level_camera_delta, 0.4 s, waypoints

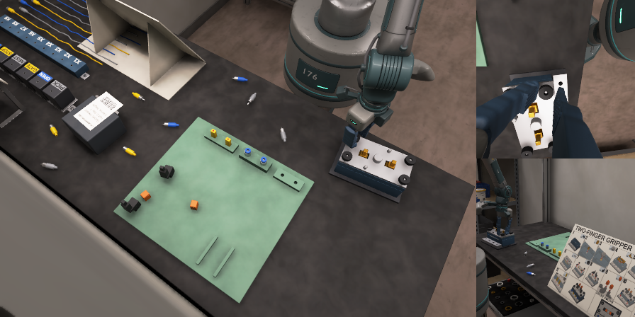R 307 718 476, 11 99 8, 75 -14 65, 30. Base. Camera 810, -1 87 49, 100 1 0

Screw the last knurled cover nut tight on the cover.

R488505504499398501497
